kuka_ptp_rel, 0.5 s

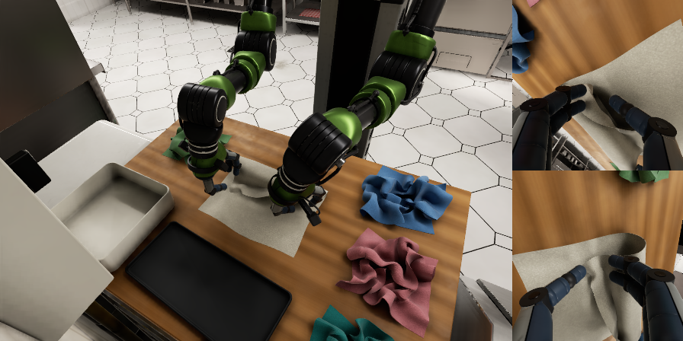R joints -14 25 80 -6 -91 -165, 575 -100 47, -41 0 -91, -91 5 41, 28, tips 0 -24 146, 12 22 146, -12 22 147. L joints -9 26 80 22 -92 159, 572 96 53, -41 0 -91, 72 -62 -32, 29, tips 0 24 145, 12 -23 146, -12 -22 146. Torso joints 686. Base. Camera 960 251 600, -57 -39 -72, -50 87 -7

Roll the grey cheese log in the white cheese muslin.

R: PTP_REL {A1 0.30, A2 -1.81, A3 5.64, A4 -1.92, A5 3.90, A6 0.31}
R: GRIP(41.2)
R: SET_thumb({thumb_x 0.0, thumb_y -5.7, thumb_z 0.1})
R: SET_index({index_x 0.0, index_y 4.8, index_z 0.0})
R: SET_middle({middle_x 0.0, middle_y 4.7, middle_z 0.1})
L: PTP_REL {A1 1.51, A2 -1.60, A3 5.20, A4 1.98, A5 2.33, A6 -6.77}
L: GRIP(40.2)
L: SET_thumb({thumb_x 0.0, thumb_y 4.2, thumb_z 0.0})
L: SET_index({index_x 0.0, index_y -4.2, index_z 0.0})
L: SET_middle({middle_x 0.0, middle_y -4.0, middle_z -0.1})
